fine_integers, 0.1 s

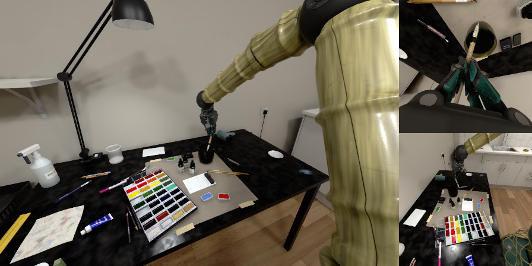R 842 -341 221, 34 -31 -89, 68 73 0, 10. Base. Camera 138 -29 561, 86 -29 -42, -32 -95 0
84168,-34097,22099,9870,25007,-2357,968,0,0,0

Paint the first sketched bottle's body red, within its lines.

78872,-33617,21164,9984,25352,-2280,13,13,0,0
